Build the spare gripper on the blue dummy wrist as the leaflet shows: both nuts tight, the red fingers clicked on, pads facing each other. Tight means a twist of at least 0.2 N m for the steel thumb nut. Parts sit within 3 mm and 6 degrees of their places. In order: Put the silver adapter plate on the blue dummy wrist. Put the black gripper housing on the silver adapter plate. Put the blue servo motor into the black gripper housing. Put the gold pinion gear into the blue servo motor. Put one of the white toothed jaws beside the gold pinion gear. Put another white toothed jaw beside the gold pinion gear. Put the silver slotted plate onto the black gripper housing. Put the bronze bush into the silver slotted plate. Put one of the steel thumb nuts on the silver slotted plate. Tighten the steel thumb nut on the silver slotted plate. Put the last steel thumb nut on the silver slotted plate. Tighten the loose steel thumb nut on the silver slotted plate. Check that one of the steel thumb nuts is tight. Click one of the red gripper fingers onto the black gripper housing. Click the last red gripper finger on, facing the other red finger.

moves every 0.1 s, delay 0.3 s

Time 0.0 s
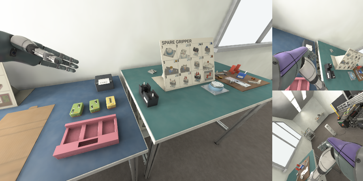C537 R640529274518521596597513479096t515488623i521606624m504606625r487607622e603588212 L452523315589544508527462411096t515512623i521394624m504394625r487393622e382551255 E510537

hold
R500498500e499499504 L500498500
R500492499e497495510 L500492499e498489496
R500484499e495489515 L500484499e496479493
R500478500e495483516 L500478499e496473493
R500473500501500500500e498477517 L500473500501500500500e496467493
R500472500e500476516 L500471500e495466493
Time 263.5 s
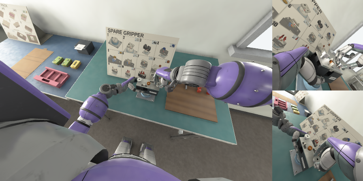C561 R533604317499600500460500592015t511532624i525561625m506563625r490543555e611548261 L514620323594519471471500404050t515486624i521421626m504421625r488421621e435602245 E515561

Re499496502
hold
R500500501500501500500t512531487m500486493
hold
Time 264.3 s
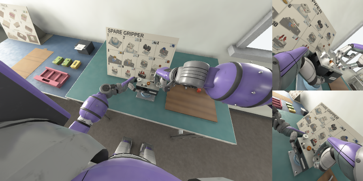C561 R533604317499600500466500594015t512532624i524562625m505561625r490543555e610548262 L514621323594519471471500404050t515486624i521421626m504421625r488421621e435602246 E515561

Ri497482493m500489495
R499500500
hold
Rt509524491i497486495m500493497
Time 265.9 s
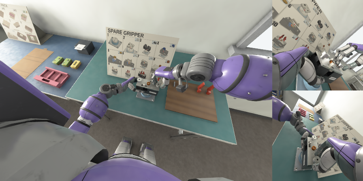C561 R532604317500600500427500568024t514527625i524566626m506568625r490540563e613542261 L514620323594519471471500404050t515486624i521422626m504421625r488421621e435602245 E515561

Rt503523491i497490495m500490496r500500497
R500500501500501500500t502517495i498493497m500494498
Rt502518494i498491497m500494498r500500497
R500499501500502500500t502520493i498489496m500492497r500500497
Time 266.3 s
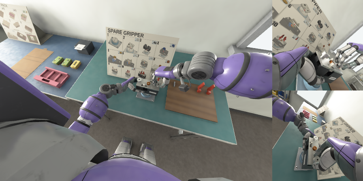C561 R532604316500600500425500566018t515530625i524562626m506565624r490540565e613540262 L514620323594519471471500404050t515486624i521422626m504421625r488421621e435602245 E515561

R500499501500509500500t503524491i498487495m500490496
R500500502500516500500t503527490i498486495m499489496r500500497
R501499502500520500500t504528489i497486495m499488496r500501497
R501499502501521500500t506530488i497486495m499487495
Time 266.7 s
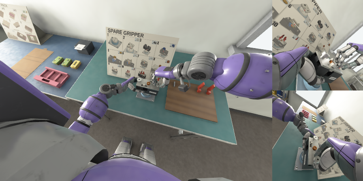C561 R532604316500600500427500568017t515531624i524562625m506565624r490540561e613540262 L514620323594519471471500404050t515486624i521422626m504421625r488421621e435602245 E515561

R501500502501519500500t508530487i497485494m500486494r500501498
R501499502500515500500r500501498
R501499502500509500500
hold
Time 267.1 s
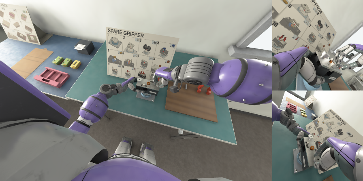C561 R532604316500600500448500585015t511532624i524561625m506565624r490541558e612544261 L514620323594519471471500404050t515486624i521421626m504421625r488421621e435602245 E515561

Rt511530487r500501499
hold
R501500502500501500500
R501500502500505500500
R501499502500508499500t512530487
hold
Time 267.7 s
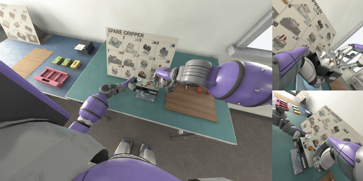C561 R532604316499600500457500590015t511533624i525560625m506565624r490543556e611547262 L514620323594519471471500404050t515486624i521421626m504421625r488421621e435602245 E515561

Rt513530486m499486494
R502499502501501500500
Rt514531486i495485494
hold
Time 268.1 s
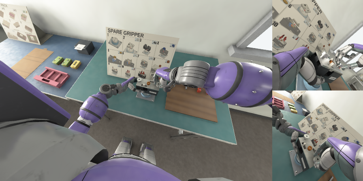C561 R532604316500600500463500593015t510533624i525560625m506565624r490543556e610548262 L514620323594519471471500404050t515486624i521421626m504421625r488421621e435602245 E515561

R501499502500501500500
R502500502500505500500t515531486
R502500502500508500500
R502499502500506499500
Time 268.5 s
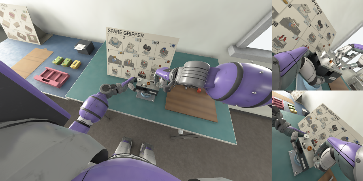C561 R532604317500600500464499593015t511532624i524561625m506564624r490543556e610548262 L514620323594519471471500404050t515486624i521421626m504421625r488421621e435602245 E515561

R502499502500503499500
hold
hold
R502500502500505500500t515531486i497483494
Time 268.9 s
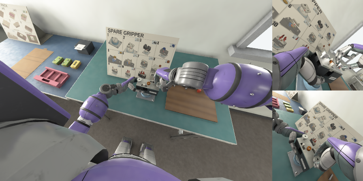C561 R532604317500600500470500595016t512532624i524562625m506564624r490543556e610549262 L514620323594519471471500404050t515486624i521421626m504421625r488421621e435602245 E515561

R502500502500508500500
R502499502500507499500
hold
hold
R503500502500505500500e499498502
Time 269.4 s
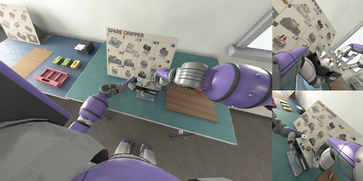C561 R533604317499600500474500597016t513532624i524562626m506564624r490543556e609550263 L514620323594519471471500404050t515486624i521421626m504421625r488421621e435602245 E515561

R503500502500508500500
R502500502500507500500t515531486i496482493
hold
R501500501i496480491m500492496
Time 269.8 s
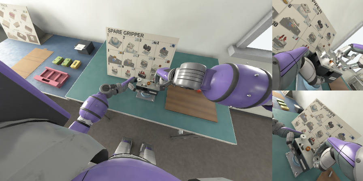C561 R533604317499600500478500598016t513532624i524562626m506564624r490543556e609550263 L514620323594519471471500404050t515486624i521421626m504421625r488421621e435602246 E515561

hold
R499500501500500499500t508524490i498483494m500496498
R497500500500495499500t503509498i500494499m500499500
R496499499500489500500t500499500i500500501m500501500
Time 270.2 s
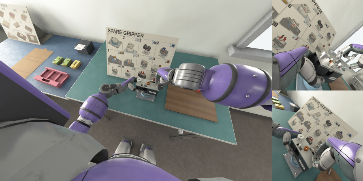C561 R533604317499600500484500599015t517531624i523564626m506559622r490543556e608550264 L514620323594519471471500404050t515486624i521422626m504421625r488421621e435602246 E515561

R497499499500488500500t500499500i500501500m500501500
R498500499500490500500
R498500499500494500500
Rt501497500i499504500m500504500 Lt500463489m501511497r500504500
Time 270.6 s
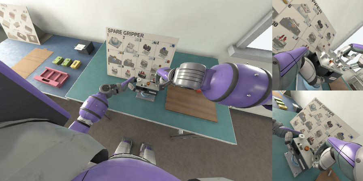C561 R533603317500600500477500597017t516530625i523565626m506560623r490543556e609549263 L514620323594519471471500404050t515486624i521422625m504421625r488421621e435602246 E515561

Rt500493499i500505499m500510501r500499504
Rm500512502r500499505
Rt499497500i501501500r500499505
R500499500m500501501r500499505
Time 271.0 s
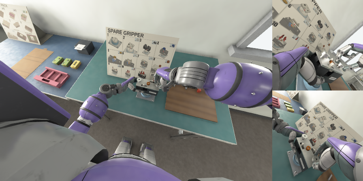C561 R533603317500600501468499595021t516528625i523567626m506562623r490543556e610548262 L514620323594519471470500404050t515486624i521422626m504421625r488421621e435602245 E515561

R500494500t499501501m501497501r500499505
R500487501r500499504
R501480501
R500477500
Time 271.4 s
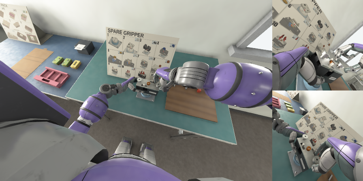C561 R533603316500600500468500595034t516522624i524570626m506573625r490541562e610548263 L514620323594519471470500404050t515486624i521422626m505421625r488421622e435602245 E515561

R500483500e502488503
R500494500
hold
hold
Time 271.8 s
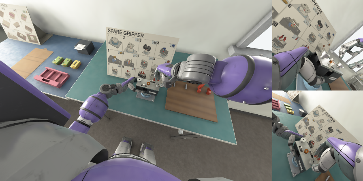C561 R533596317500600501468499595031t515523625i524570626m507570625r490540566e611545263 L514620323594519471471500404050t515486624i521422626m505421625r488421622e435602245 E515561

R488500504500494500500i500501500m500501500
R475500508500488500500
R463499512499483500500
R457499514500481500500
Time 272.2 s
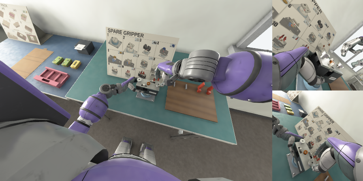C561 R533594316500600501468500595031t515523625i524570626m507570625r490540566e611543264 L514620322594519471471500404050t515486624i521422626m505421625r488421622e435602245 E515561

R456501514500480500500e472497529
R460506512500481500500e473498525
R474515508500484501500e482504513
R486522504501486501500e491509504
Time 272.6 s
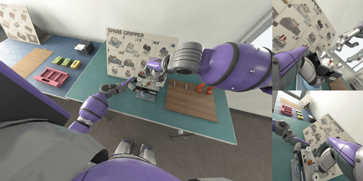C561 R519594321500600500448500585032t515523625i524571626m507571626r490540566e603543273 L514620322594519471470500404050t515486624i521422626m505421625r488421622e435602245 E515561

R497521501501490501500
R500516500500494500500t500504500i500495500m500497500
R501509501500497500500t500510500i500490500m500491500
Rt500513500i500487500m500487500
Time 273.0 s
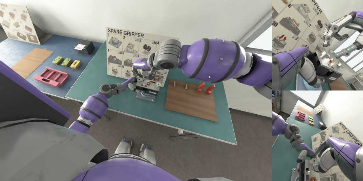C561 R507599324500600500429500570032t515523625i524571626m507571626r490540566e594544280 L514620323594519471470500404050t515486624i521422626m505421625r488421622e435602245 E515561

R500500500t500506499i500493499m500489499
Rt500507497m499497498
R500501500500501500500t502520493i498491496m499492495r500500498 Lt501463490r500505500
Rt503531488i497486495m499487493r500500497
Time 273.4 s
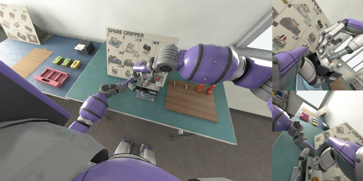C561 R507604325500600500424500565019t515529625i524563626m507564626r490540566e594546280 L514620323594519471471500404050t515486624i521422626m505421625r488421622e435602245 E515561

R500499500500501500500t504534486i497484494m499485493
R500499500500502500500i497484494m499484493r500500497
R500499501500508500500r500500497
R500499501500515500500
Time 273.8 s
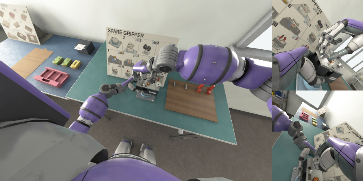C561 R507604324500600500425500566017t515530624i524561626m506563625r490540564e594546280 L514620323594519471471500404050t515486624i521422626m505421625r488421622e435602245 E515561

R500499501500520500500t504530488i497486495m499485493r500501497
R501500502500522500500t503524491i497490496m499488494
R501500502500519500500t504525490i497490496m499486494r500501497
R501499502500515500500t506528489i497488496m500485493
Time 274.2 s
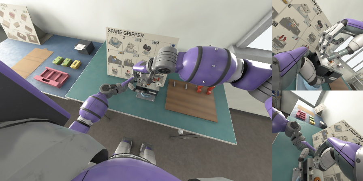C561 R507604324500600500433500574015t515531624i524560625m506564626r490540560e593548280 L514620323594519471470500404050t515486624i521422626m505421625r488421622e435602246 E515561

R502499502500509500500t508531487i497486495m500483492r500501498
Rt509533486m500482492
Ri497485494r500501499 Lm499511498r500506499
R501500501
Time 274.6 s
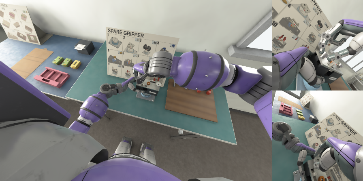C561 R506604325499600500455500589016t511531624i524560625m506564626r490541557e591553280 L514620323594519471470500405050t515486624i521421626m505421625r488421622e435602246 E515561

R501500501500501499500
R501500501500504499500
R502500501500507500500t510533486e497499502
R502500501500506500500
